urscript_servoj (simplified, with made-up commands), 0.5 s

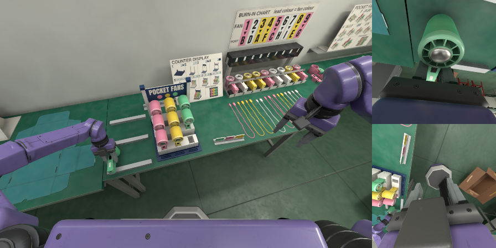R joints 113 88 87 130 55 133 -140, 358 -330 373, 0 0 -100, -71 -71 0, 64. L joints 81 67 65 91 74 86 10, 399 386 52, -33 -9 -94, 26 -97 0, 30. Torso joints 836. Base. Head 0 54. Camera 123 0 762, 58 0 -81, 0 -100 0
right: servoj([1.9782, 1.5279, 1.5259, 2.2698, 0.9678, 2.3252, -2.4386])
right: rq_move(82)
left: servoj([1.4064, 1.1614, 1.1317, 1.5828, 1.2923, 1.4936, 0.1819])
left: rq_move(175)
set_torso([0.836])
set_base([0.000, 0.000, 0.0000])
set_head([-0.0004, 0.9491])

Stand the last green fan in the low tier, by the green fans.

right: servoj([1.9780, 1.5306, 1.5256, 2.2702, 0.9674, 2.3247, -2.4407])
left: servoj([1.5708, 1.2260, 1.1137, 2.0590, 0.8271, 1.5243, 0.7334])
left: rq_move(201)
set_base([0.000, 0.000, -0.0003])
